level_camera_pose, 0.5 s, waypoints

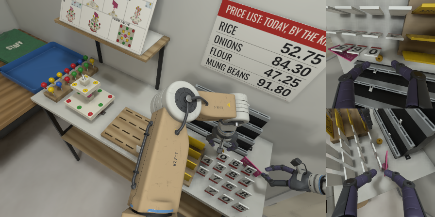R 485 655 246, -40 79 47, 77 0 64, 17, tips 0 -17 146, 0 16 147. L 322 662 352, 24 97 5, -90 21 38, 49, tips 0 33 146, 0 -33 147. Base. Camera 1617, 9 77 63, 99 -12 0
R621664311460579547577500564017t500500500i500500500 L580665338524597505410521538049t500500500i500500500 B500500500

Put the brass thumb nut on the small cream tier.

R627671311465581547580500560017i500500499 L591679343507598516409500542049
